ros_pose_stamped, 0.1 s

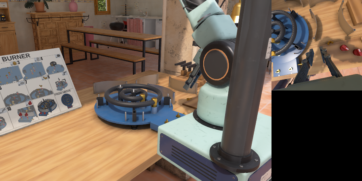R 388 -312 118, 43 8 -90, 18 -98 0, 28. Base. Camera -263 520 462, 73 -59 -34, -62 -78 0
pose: {position: {x: 0.3877, y: -0.3122, z: 0.1184}, orientation: {x: -0.970, y: -0.086, z: -0.224, w: 0.020}}
gripper: {position: 0.0279}
base: {forward: 0.0000, left: 0.0000, turn_left: 0.000}

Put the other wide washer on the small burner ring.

pose: {position: {x: 0.3877, y: -0.3122, z: 0.1183}, orientation: {x: -0.970, y: -0.087, z: -0.224, w: 0.021}}
base: {forward: 0.0016, left: -0.0041, turn_left: 0.000}
